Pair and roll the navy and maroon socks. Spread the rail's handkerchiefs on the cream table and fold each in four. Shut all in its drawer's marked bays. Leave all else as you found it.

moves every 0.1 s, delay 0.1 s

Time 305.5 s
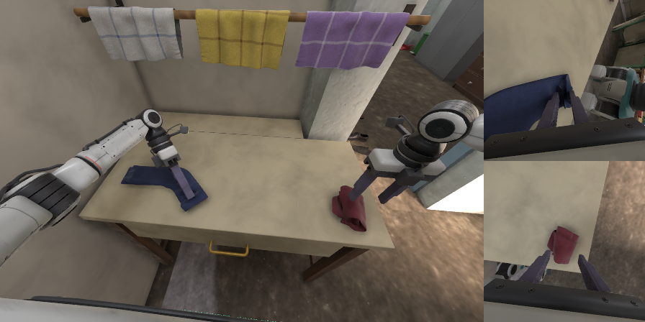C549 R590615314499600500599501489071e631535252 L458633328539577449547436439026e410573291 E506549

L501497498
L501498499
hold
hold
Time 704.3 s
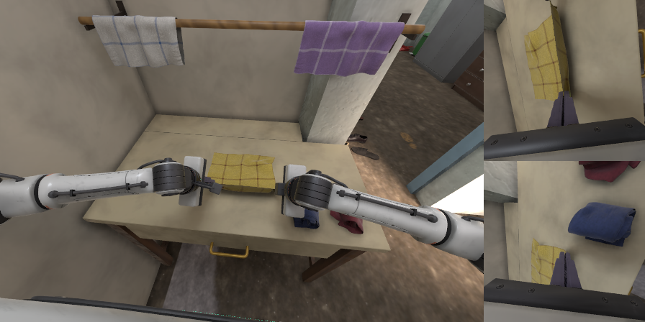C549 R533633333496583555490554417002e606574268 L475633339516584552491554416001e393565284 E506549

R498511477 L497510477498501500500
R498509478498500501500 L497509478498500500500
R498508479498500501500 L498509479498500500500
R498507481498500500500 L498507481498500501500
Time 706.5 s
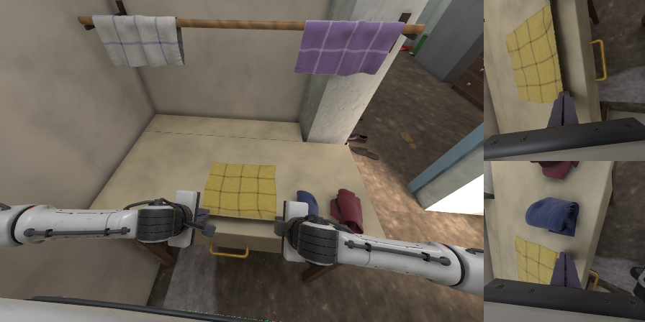C549 R531640310495586551490551414002e608581259 L472640316516586548490550414001e388569276 E506549

R500499499499500499515 L499498499500500500515
L499498499
R500498498500500500522 L500498498500500500512
L501498498
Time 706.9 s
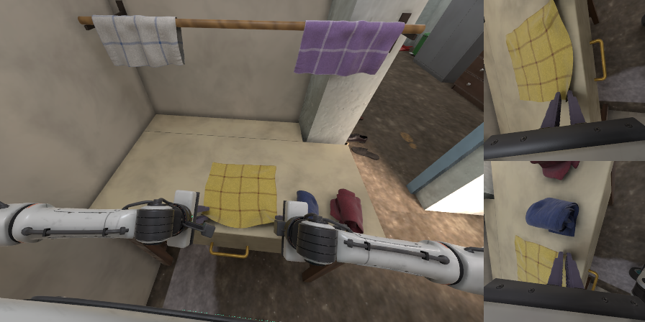C549 R531640309496586550490550414016e607581260 L472640316516586548490550414016e387568276 E506549

R499498499 L500498498
hold
L500500500
R500500500
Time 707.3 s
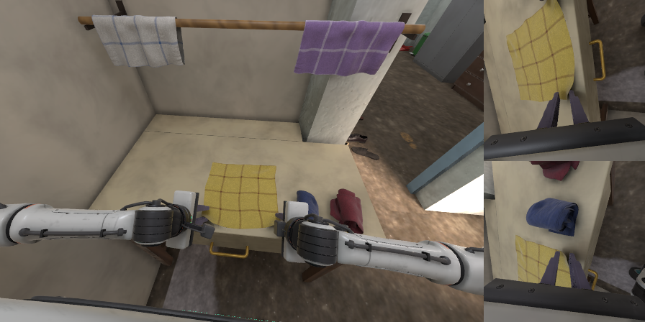C549 R531639309496586551490550414024e607581260 L472639315516586548490550414024e387568276 E506549

hold
R500499499499500500503 L500499499500500500503
R500495496 L500495497499500500500
R499490494498500500505 L500490494498500500505
R499487494497500500500 L500487494497500500500
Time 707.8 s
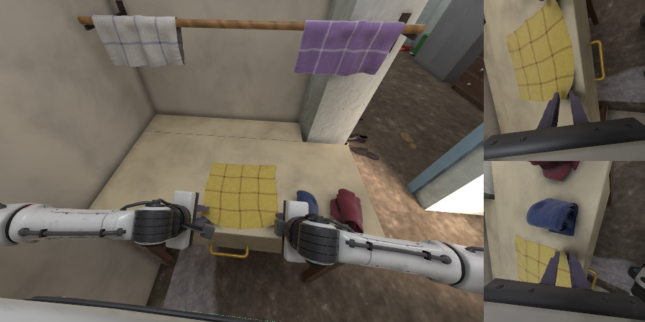C549 R531638308496586550491549414024e607581260 L472638315516586548490549414024e387568276 E506549

R499485497496500501507 L500486497496500500506
R500486502493501500500 L500486503493499502500
R500487510489502498509 L500486510490499505509
R498488525486502496500 L501488525487498507500
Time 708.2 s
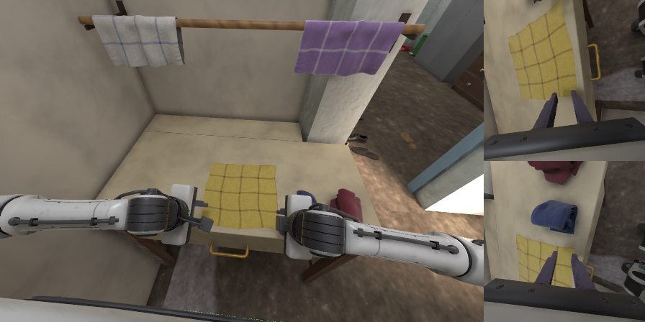C549 R531632307496590544490543410035e607578263 L472632314514590542490543410035e387565279 E506549

R497489538484502496504 L502490538485498507504
R498493541484501497500 L503494540485499506500
R500499537485501498500 L503498537486499505500
R502504533487501500500 L504503532487499503500
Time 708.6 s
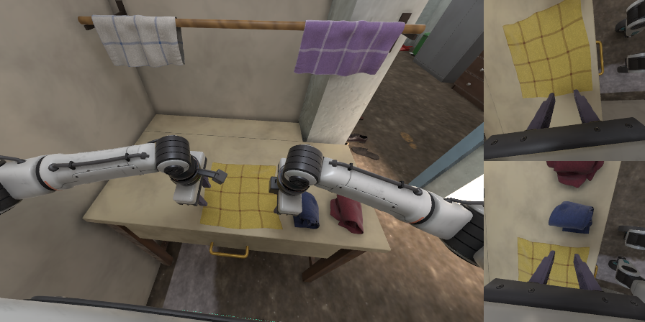C549 R530628321501598522489522403048e597572276 L472628328504598522489522403048e398560290 E506549

R503508529489500501500 L503508529488499501500
R504511525491500501500 L502511525491500501500
R504510521493500501500 L501511521493500501500
R503506512496500501500 L500506512
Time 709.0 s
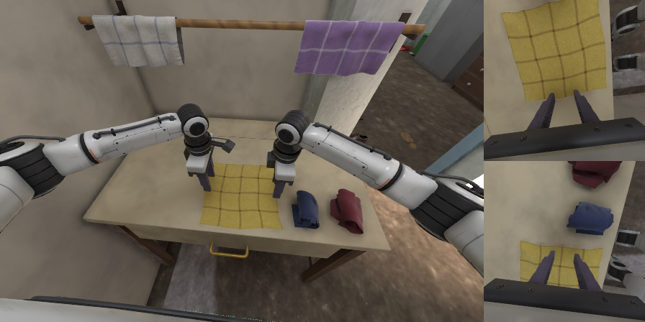C549 R531630334501600503489503401048e587569283 L474630340501600503489503401048e410560298 E506549

R501502504 L500502504
L499500501501500500500
L499500500
R501502500 L499501500
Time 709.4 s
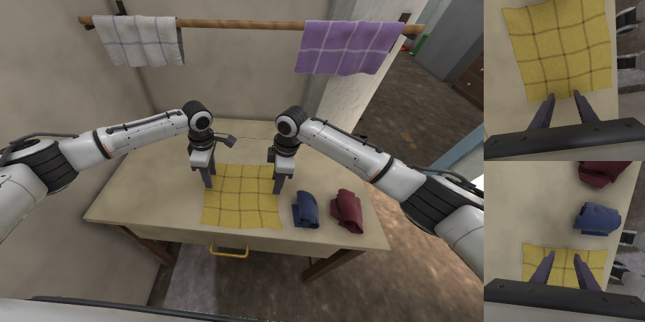C549 R531632337500600499489499401048e584568285 L474632344500600500489500401048e414560299 E506549

R499505499 L499504498
R498508498 L497508496
R497511497 L496511495
R496512497501500500500 L496512495
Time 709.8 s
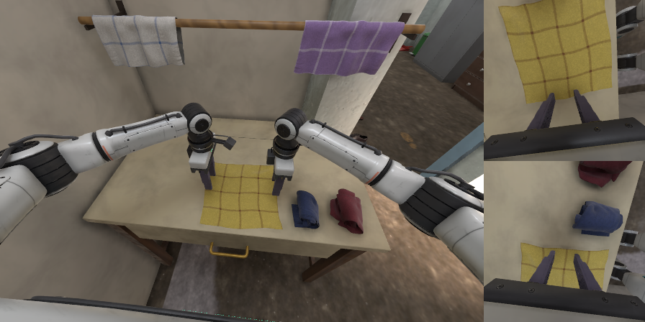C549 R531634337500600499489499401048e584569284 L474634343500600500489500401048e413561299 E506549

R496512497e499503499 L497512495
R497512497 L497512495
R498510499 L498510497
R499508499 L499508499
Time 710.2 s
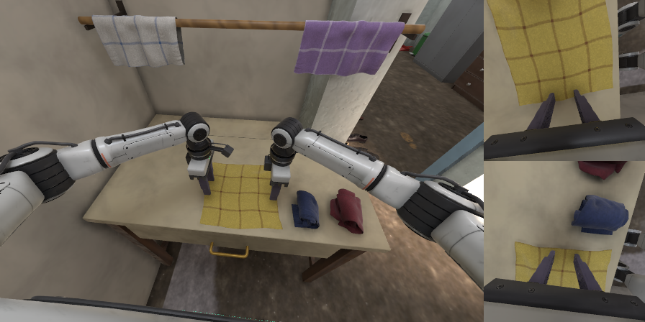C549 R529639335500600500489500401048e584571283 L472639341500600500489500401048e411563297 E506549

R500507500 L499506500
R500506500 L500506499
R500505500 L500505500
R500504500 L500504500
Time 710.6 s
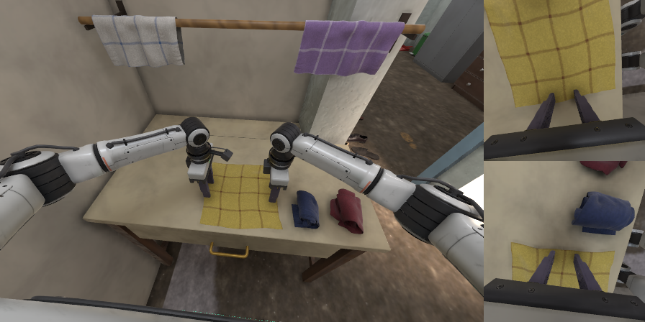C549 R529642335500600500489500401048e583572283 L472642340500600500489500401048e411564297 E506549

R501503500 L500503500
hold
R501504500 L500504500
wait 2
R500504500500501499490 L500504500500500500490
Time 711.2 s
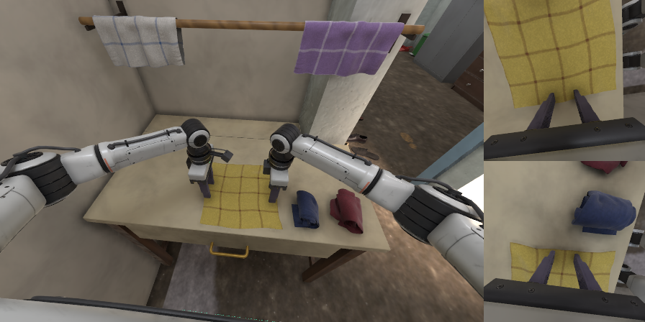C549 R529643336500600500489500401048e583572283 L472643341500600500489500401048e412565297 E506549

hold
hold
hold
R501504500
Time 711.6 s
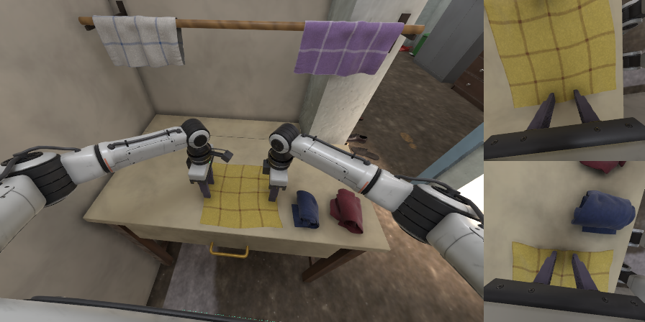C549 R529643336501600500488500401039e582572283 L472643341500600500489500401047e412565297 E506549

hold
R501504500500500500490 L500504500500500500490
L500504500500500500490
hold
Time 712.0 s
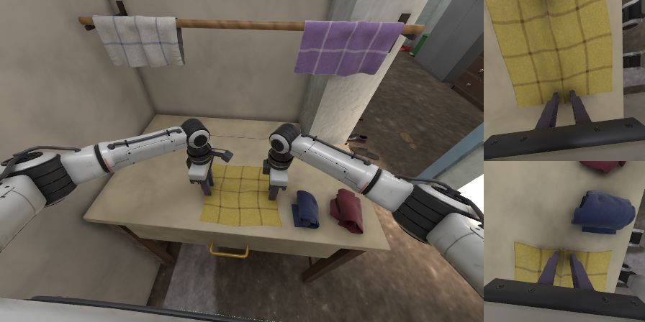C549 R529643336500600500488500401029e582572283 L472643341500600500489500401028e412565297 E506549

hold
R501504500500500500490 L500504500500500500490
R501504500500500500490 L500504500500500500490
hold
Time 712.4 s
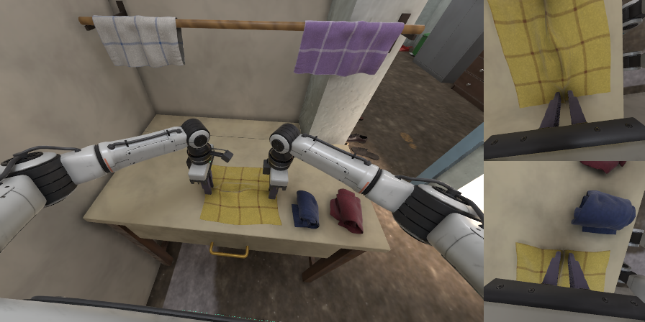C549 R529643336500600500488500401019e582572283 L472643341500600500489500401019e412565297 E506549

hold
R501504500500500500490 L500504500500500500491
R501504500500500500490 L500504500500500500491
R501504500500500499503
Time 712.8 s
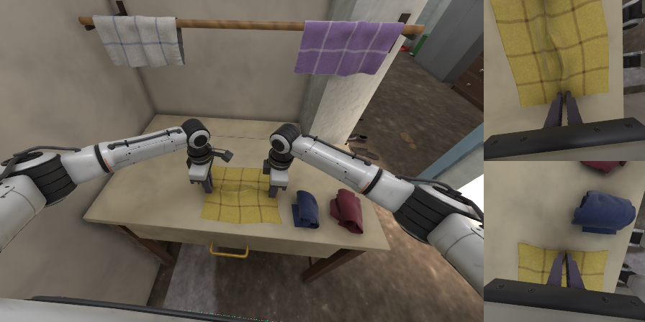C549 R529643336500600500488500401009e583572283 L472643341500600500489500401010e412565297 E506549

hold
R501504500500500500495 L500504500499500500495
R501504500500500500494 L500504500499500500495
R501504500500500500494
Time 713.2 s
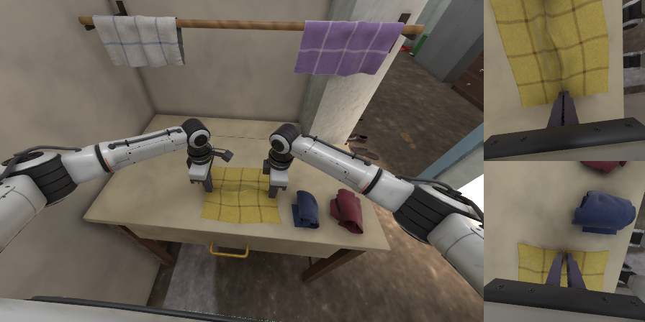C549 R529643336500600501488501401012e583572283 L472643341500600500489500401002e412565297 E506549

R501504500500500500494
R501504499500500500495
hold
hold
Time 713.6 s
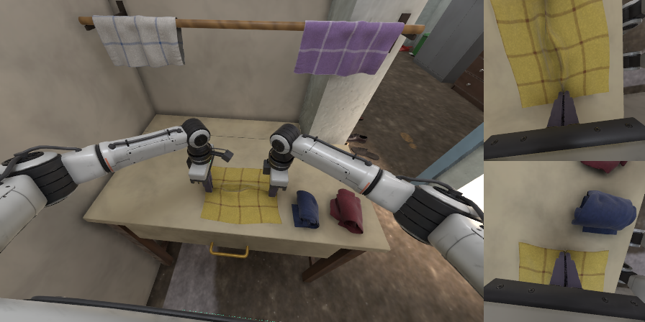C549 R529643336500600501489501401003e583572283 L472643341500600500489500401002e412565297 E506549

L500504499500500500500
hold
hold
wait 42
R501498499 L500497499e499495502
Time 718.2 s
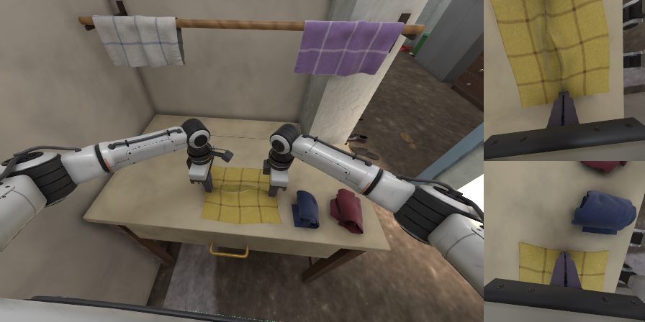C549 R529643336500600501489501401002e583572283 L472643341500600500489500401002e412565297 E506549

R501490499 L500490499
R501482500499500500500 L500482500
R500478500 L499478500
R500476500 L499476500
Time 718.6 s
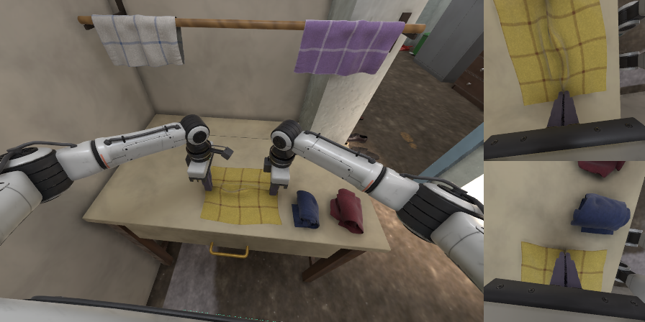C549 R529639335500600500489500401002e584571283 L472639340500600500489500401002e411562297 E506549

R500474500 L500474501
R500473499499500500500 L501473500
R500473500 L500473500
R499473500 L500474501
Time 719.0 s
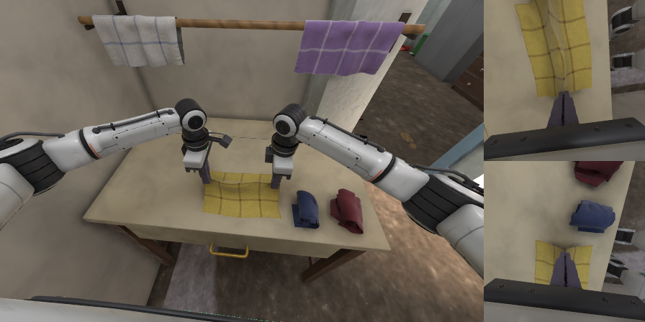C549 R529627335500600500489500401002e585567285 L472627340500600500489500401002e409558298 E506549

R499474499 L500474501
R500476499 L500476500
R500477499e501487505 L500478501
R500481499e503483505 L500481501
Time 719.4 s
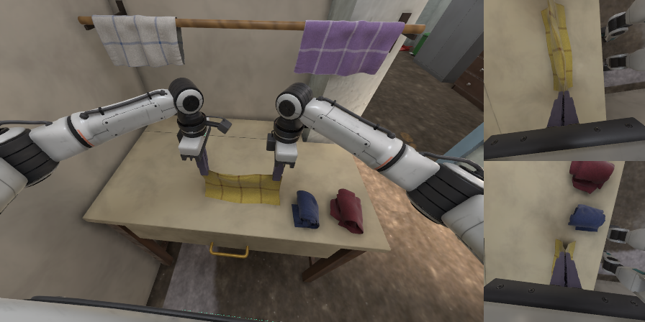C549 R529616335500600500489500401002e585562287 L472616341500600500489500401002e409553299 E506549

R500485500e503483505 L501484501
R500492500e502489503 L500492500
R500498500 L500498500
hold
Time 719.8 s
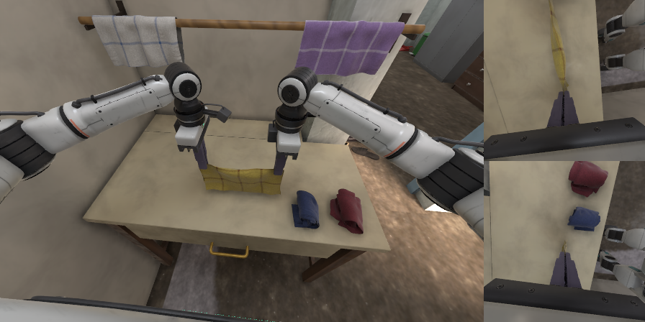C549 R529609335500600499489499401002e586556289 L472609341500600500489500401002e409550300 E506549

hold
hold
hold
L501501500
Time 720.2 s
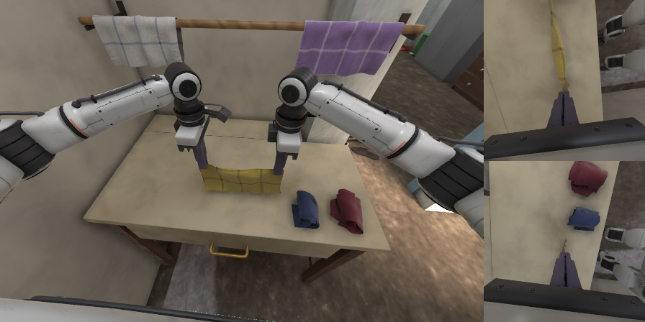C549 R529609335500600499489499401002e586556289 L472609341500600500489500401002e409550300 E506549

hold
hold
hold
hold
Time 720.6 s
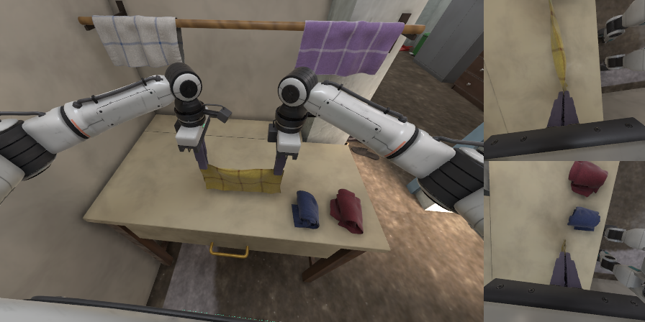C549 R529609335500600499489499401002e586556289 L472610341500600500489500401002e409550300 E506549

hold
hold
hold
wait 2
R500497502500496500500 L499497495500497500500
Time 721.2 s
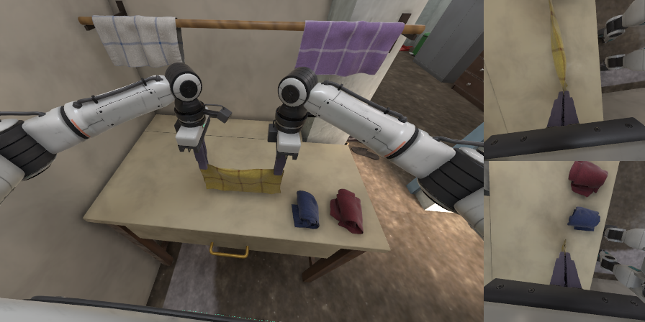C549 R529609335500600499489499401002e586556289 L472610341500600500489500401002e409551300 E506549

R500495505500493500500 L499495490500493501500
R499493507500491500500 L499494487500490501500
R499493507501490500500 L500493485499490500500
R498493507501489500500 L500492484499489500500
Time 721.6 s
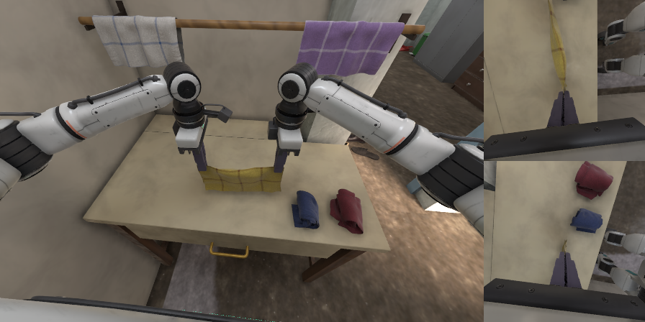C549 R529608336500600499498499400002e585554289 L472608337499600500498500400002e408550300 E506549

R498493508500487500500 L500492483500488500500
R498492509500486500500 L501493482500487500500e494496498
R497492509501486500500 L502493482500486500500
R496494508501486500500 L503494482500485500500
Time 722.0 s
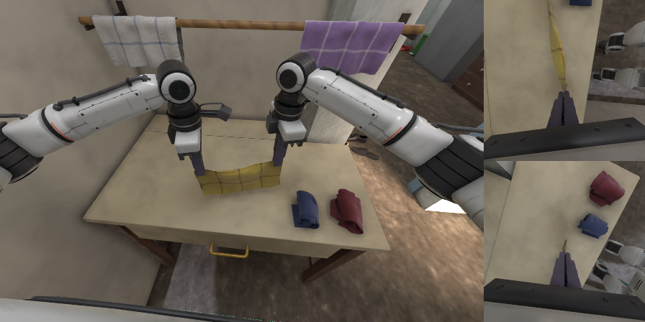C549 R528604340500600499517499401002e583551291 L472604330500600500516500401002e405549298 E506549

R495496508501485500500 L503495481499485500500
R495498508500484500500 L504497480499485500500e499495500
R494499508500484500500 L505499480500484501500e499492501
R492499508501484500500 L506500480500483501500e500496501
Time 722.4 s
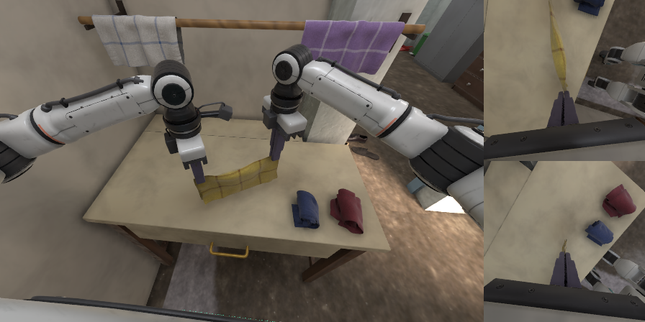C549 R526602344500600500539500408002e580548292 L473602321500600500538500408002e404548298 E506549

R491500507502484501500 L508500479500483500500e504499502
R489500508501483501500 L509500479501483500500
R489500508501483501500 L510500479501483501500
R487500507501483501500 L511500481500483501500e510496506
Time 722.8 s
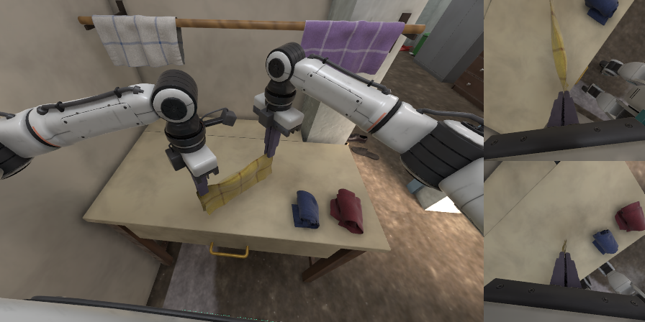C549 R522602347499600501561501421002e575547294 L476602312499600501561502421002e404547299 E506549

R487500507501483500500 L512500482500483500500e509490506
R487500507501484500500 L513500485500484500500e510494506
R487500506501484501500 L513500488500484501500
R487500506501484501500 L513501491500484501500
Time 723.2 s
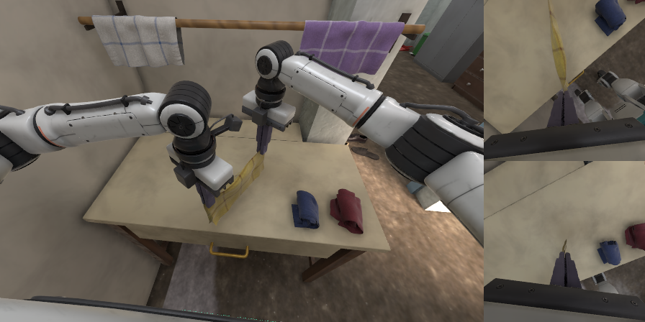C549 R517602350498600502579502439002e569545295 L482602304497600502579503439002e409545301 E506549

R487500506501485502500 L514501494500484500500
R487501505501485502500 L513501495500485499500e513494505
R488502505501486502500 L513502495500486499500e511489505
R488503504501487502500 L513502496500487500500e512493505
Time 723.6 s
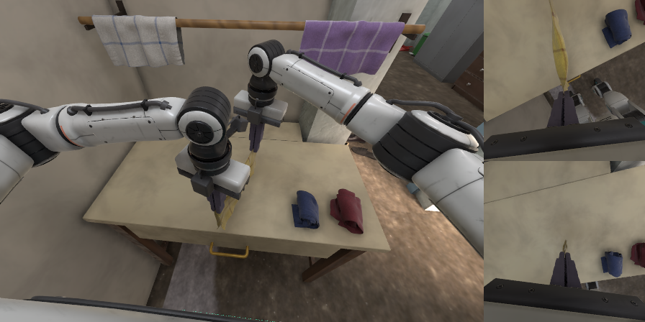C549 R511602353496600502591505459002e564544295 L488602301496600501591504459002e416545304 E506549

R488503504501488501500 L512503496500488500500
R488503504501488501500 L511503497500489500500
R489503504501489501500 L510503497500489499500
R491503503500491501500 L509503498500491499500
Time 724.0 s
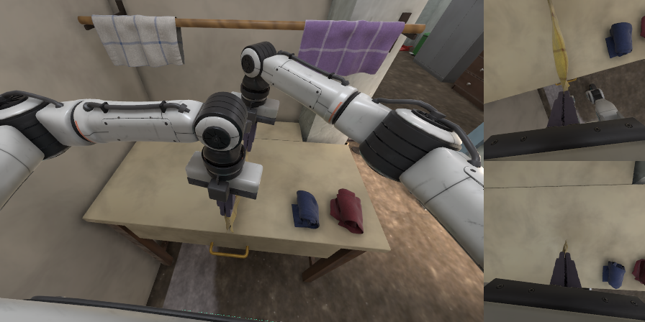C549 R506603354493600502597507478002e558544296 L493603299496600500597504477002e421544306 E506549

R493502502500493501500 L508502498500493500500
R495501501501495501500 L504501498500495500500
hold
R500500500500500500500 L500500500
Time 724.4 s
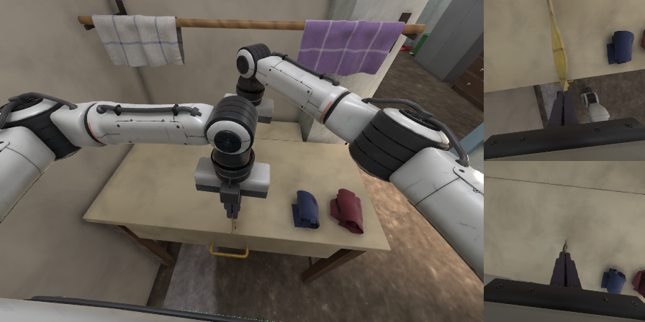C549 R502604355491600502599509489002e554543295 L496604298496600500599504489002e424545306 E506549

hold
hold
hold
hold
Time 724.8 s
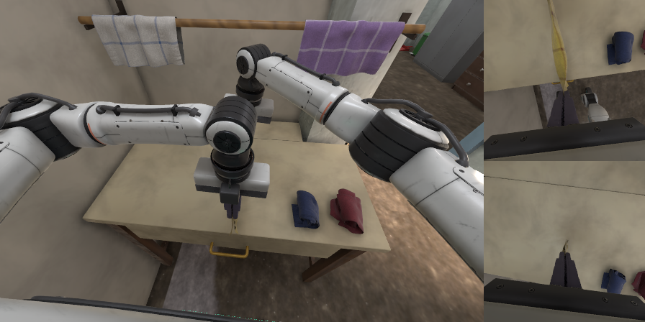C549 R502604355491600502599509489002e554543295 L496604298497600500599503489002e424545306 E506549

hold
hold
hold
hold
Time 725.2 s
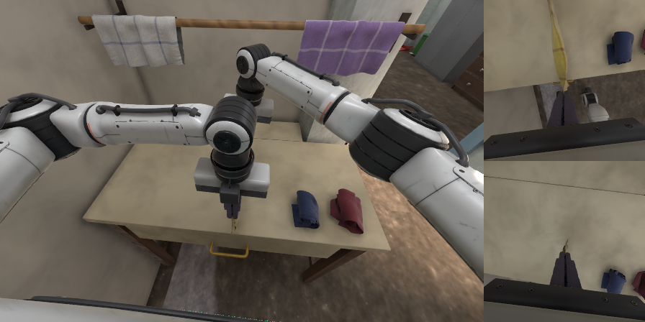C549 R502604355491600502599509489002e554543295 L496604298497600500599503489002e424545306 E506549

hold
hold
R500505498500500501500 L500504497500500501500
R499509495500500502500 L499509495
R500511494499500503500 L500512494
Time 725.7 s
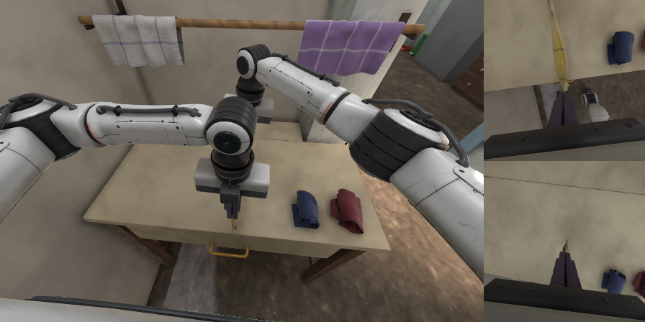C549 R502605355491600502599509489002e555544295 L496605298496600500599504489002e424545306 E506549

R500512494499500503500 L500512494501500501500
R501512495500500503500 L501512494
R503511495500500503500 L503511496500501501500
R507510497500500504500 L506510497500501502500
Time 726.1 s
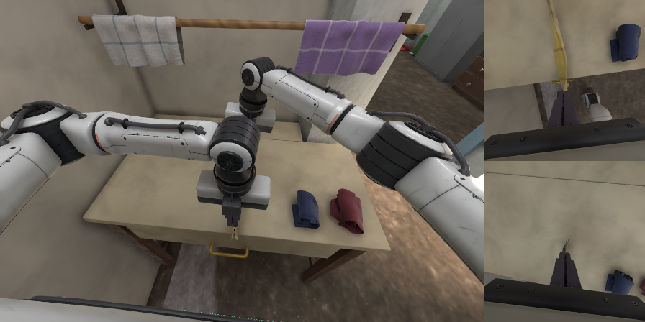C549 R502610353487599501599513489002e560549295 L496610296495600501599505489002e425548306 E506549

R510509498500500505500 L510509498500500502500
R514508499501500506500e526508496 L514508499500500502500
R516508498501500506500 L516508499501500502500
R516509498500500506500 L516509498501500502500
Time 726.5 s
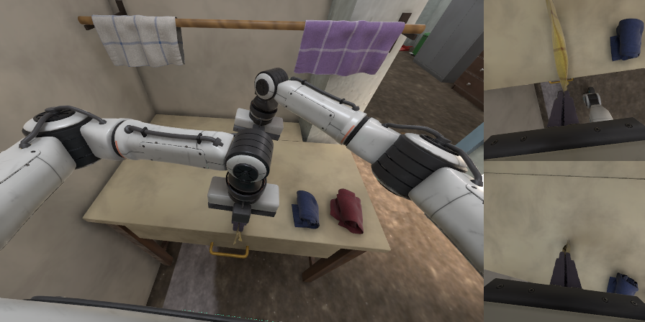C549 R507615351480598502597520489002e569553293 L500615294492600501599508488002e432550307 E506549

R515511498500500506500 L516510498500500502500
R515511499501500506500 L515511499500500502500
R515512498501500506500 L514512498
R515512498500500506500 L514513498501500502500
